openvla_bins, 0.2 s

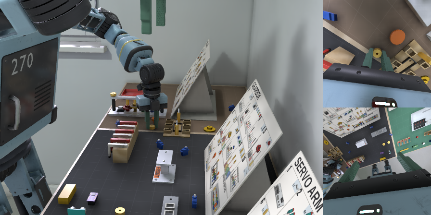R -17 -184 845, 0 94 35, -24 34 -91, 110. L -38 68 1485, -1 93 36, 94 -11 31, 23. Base. Camera 600, 0 -94 -35

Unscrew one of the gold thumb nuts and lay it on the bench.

128 128 128 128 128 128 255 128 128 128 128 128 128 83 128 128 128
